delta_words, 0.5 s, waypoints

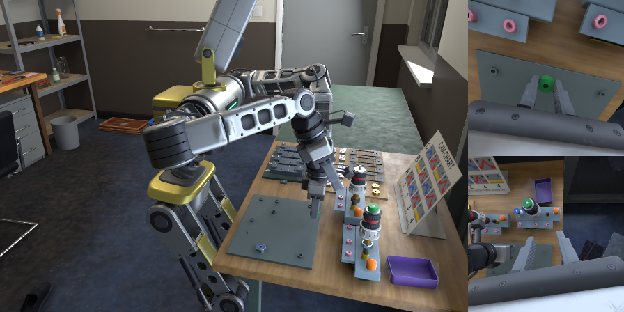R 227 424 759, 47 88 -3, -6 0 -100, 38. L 234 636 944, 0 100 1, -28 1 -96, 26. Base. Camera 703, -1 43 90, 100 2 0

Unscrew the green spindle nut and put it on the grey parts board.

R right 0 L left 11 down 44 near 6 cw 15 close 8 B500500500
